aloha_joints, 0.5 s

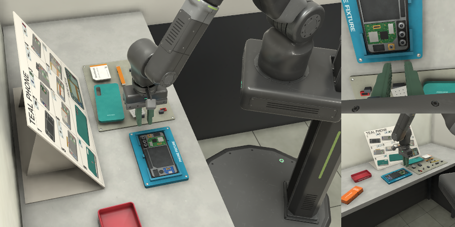R joints -43 49 97 0 33 108, 434 258 50, 0 0 -100, 91 41 0, 19. Torso joints 507. Camera 285 1229 1060, 6 -71 -71, -99 -14 6
[-0.747, 0.858, 1.701, 0.003, 0.584, 1.894, 0.17, 0.507]

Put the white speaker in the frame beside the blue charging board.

[-0.495, 0.826, 1.798, -0.001, 0.520, 1.646, 0.17, 0.507]
